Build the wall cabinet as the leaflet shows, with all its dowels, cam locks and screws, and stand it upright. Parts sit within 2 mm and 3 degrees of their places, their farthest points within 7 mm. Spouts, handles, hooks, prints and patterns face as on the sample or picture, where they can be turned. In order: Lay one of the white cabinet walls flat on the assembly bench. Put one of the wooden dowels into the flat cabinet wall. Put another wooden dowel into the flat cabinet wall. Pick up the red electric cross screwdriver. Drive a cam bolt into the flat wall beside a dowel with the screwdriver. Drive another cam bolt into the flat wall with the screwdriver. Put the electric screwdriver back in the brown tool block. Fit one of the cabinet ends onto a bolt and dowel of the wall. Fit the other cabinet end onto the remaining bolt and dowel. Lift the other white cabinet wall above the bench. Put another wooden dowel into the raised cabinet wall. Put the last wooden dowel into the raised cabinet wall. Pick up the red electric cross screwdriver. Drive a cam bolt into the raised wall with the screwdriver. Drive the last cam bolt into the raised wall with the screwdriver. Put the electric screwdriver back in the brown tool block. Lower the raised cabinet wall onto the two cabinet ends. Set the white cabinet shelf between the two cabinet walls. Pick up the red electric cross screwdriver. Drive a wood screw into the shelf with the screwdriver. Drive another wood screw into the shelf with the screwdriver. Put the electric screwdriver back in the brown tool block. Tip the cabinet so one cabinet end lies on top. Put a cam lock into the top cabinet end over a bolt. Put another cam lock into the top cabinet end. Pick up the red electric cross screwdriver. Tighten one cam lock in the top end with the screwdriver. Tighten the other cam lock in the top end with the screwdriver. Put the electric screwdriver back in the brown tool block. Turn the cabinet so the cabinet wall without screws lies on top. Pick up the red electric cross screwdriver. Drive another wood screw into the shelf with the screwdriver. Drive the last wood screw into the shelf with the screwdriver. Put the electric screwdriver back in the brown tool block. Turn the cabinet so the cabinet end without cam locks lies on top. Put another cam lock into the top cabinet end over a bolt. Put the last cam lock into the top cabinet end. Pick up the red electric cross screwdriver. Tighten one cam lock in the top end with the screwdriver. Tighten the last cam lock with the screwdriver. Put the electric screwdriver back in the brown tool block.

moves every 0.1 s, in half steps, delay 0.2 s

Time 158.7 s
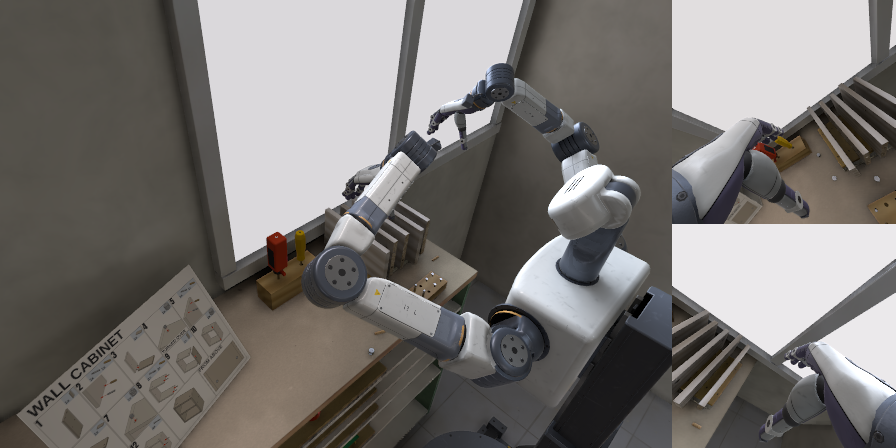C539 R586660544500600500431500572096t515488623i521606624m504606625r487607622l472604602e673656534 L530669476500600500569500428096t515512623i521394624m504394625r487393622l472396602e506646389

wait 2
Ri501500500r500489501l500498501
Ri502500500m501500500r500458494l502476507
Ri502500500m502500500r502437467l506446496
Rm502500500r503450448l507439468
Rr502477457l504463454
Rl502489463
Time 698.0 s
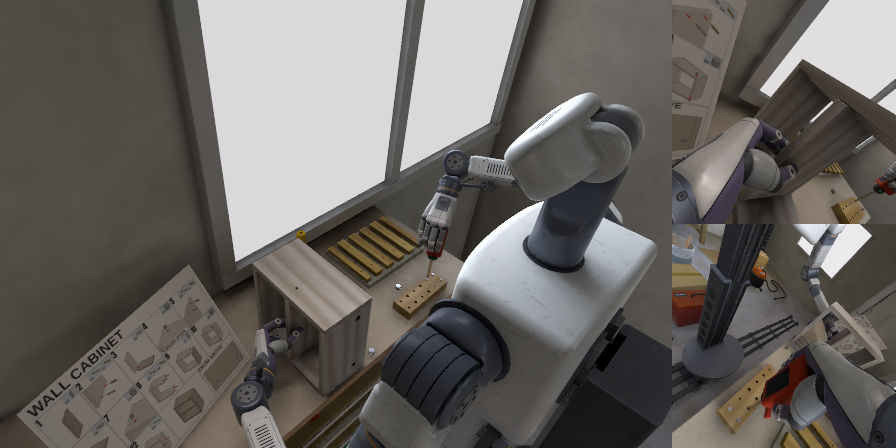C539 R579711487497600491456490411036t508518623i521567626m504570627r487562622l473586610e659655479 L484727424572518567567503426010t519466624i525440626m506441625r490457556l478458551e503701304

R497494500
R497492500
R499488498
R499486498
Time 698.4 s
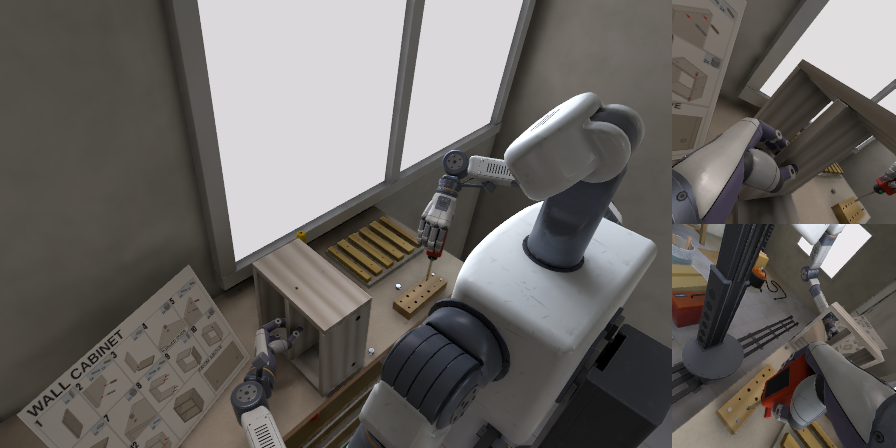C539 R579711487497600491456490411036t508518623i521567626m504570627r487562622l473586610e658655479 L484727424572518567567503426010t519466624i524441626m506441625r490457556l478458551e503701304

R498480501
R498476501
R498472501
R499470498
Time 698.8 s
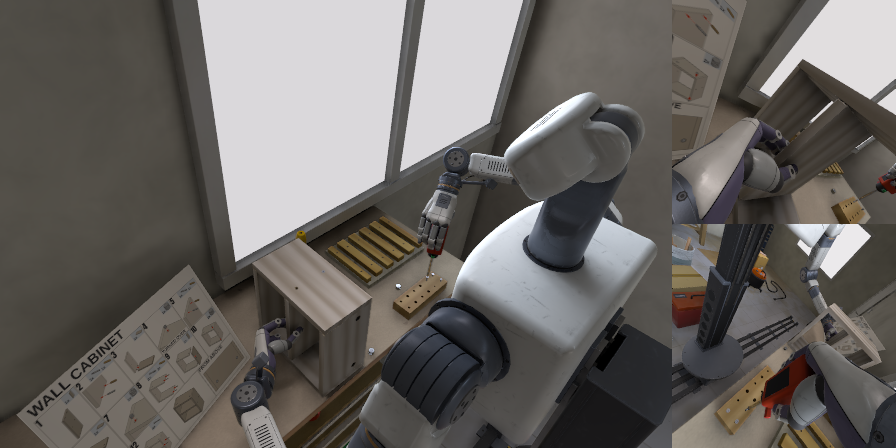C539 R579708487497600491456490411036t508518623i521567626m504570627r487562622l473586610e659654479 L484727424572518567567503426010t519466624i524441626m506441625r490457556l478458551e503701304

R499468498
R499468498
R498478501
hold
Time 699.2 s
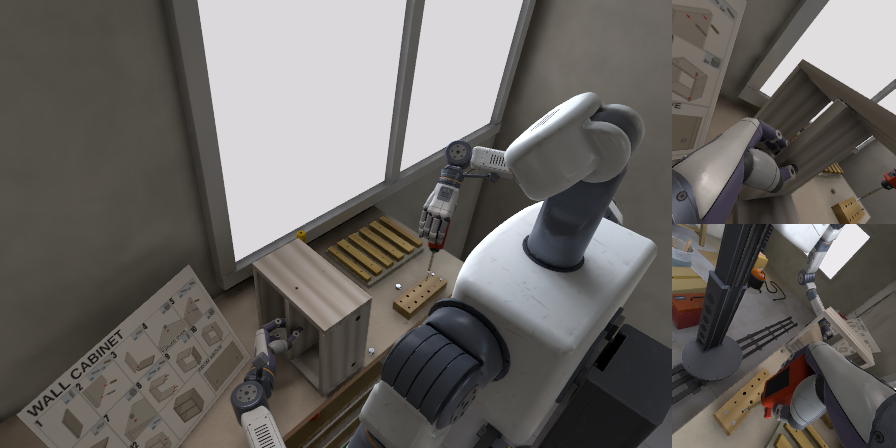C539 R579703487497600491456490411036t508518623i521567626m504570627r487562622l473586610e659652479 L484727424572518567567503426010t519466624i524441626m506441625r490457556l478458551e503701304

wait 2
Lt498476490i496517493m499512494
R495496497
R476480484500502500500t502533491m500485494r501496499
R453462469500506500500
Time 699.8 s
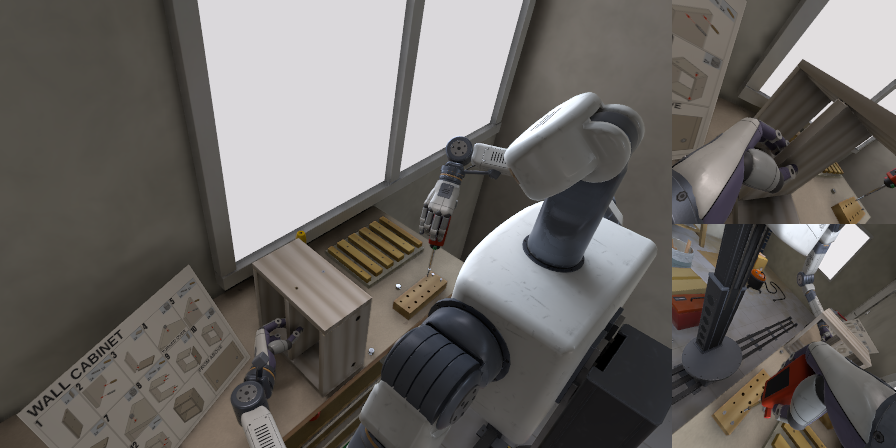C539 R579701487497600491456490411036t508518623i521567626m504570627r487562622l473586610e659651479 L484727424572518567567503426010t519466624i524441626m506441625r490457556l478458551e503701304

R432444455500508500500e469506516
R421436449500508500500e457508520
R415432445500508500500
R417432444500508500500
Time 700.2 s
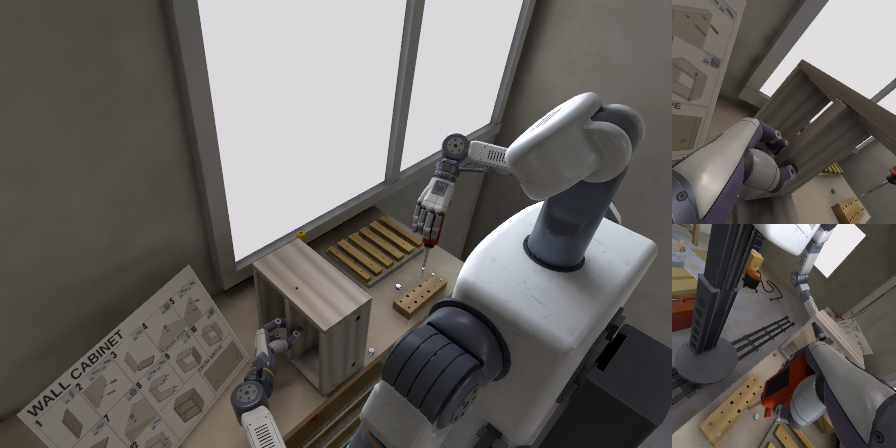C539 R572695482497600491453490412036t508518623i521567626m504570627r487562622l473586610e656652481 L484727424572518567567503426010t519466624i523441626m506441625r490457556l478458551e503701304

R417432444498508501500
R417432444498508501500
R417432444498510501500
R416432443500510500500
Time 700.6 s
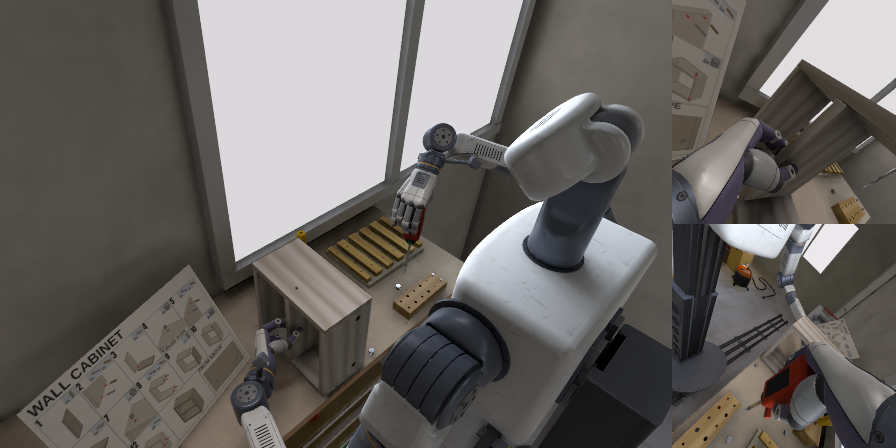C539 R556682471497600491449491415036t508518623i521567626m504570627r487562622l473586610e644655485 L484727424572518567567503426010t519466624i523441626m506441625r490457556l478458551e503702304

R417432444500508500500
R415432445500508500500
R415434445498508501500e405476511
R415432445498510501500
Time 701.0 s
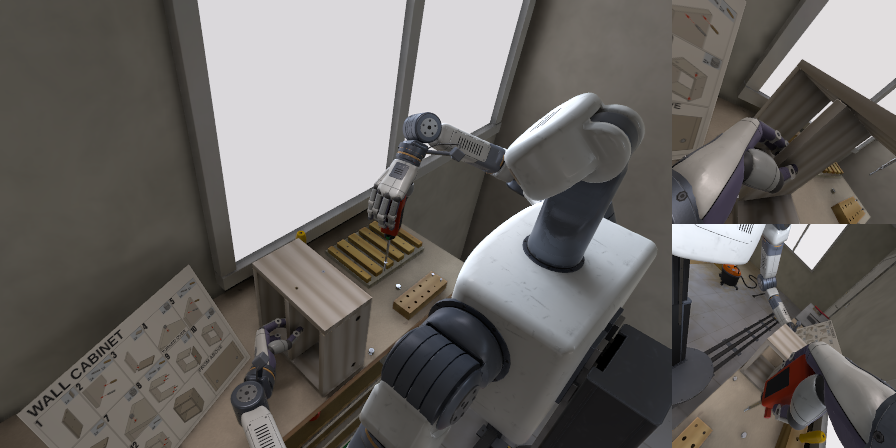C539 R540668459496600491444490418036t508518623i521567626m504570627r487562622l473586610e626655489 L484727424572518567567503426010t519466624i523441626m506441625r490457556l478458551e503702304

R418432446500510500500
R417432444500508500500
R416432443500508503500
R417434444500508503500
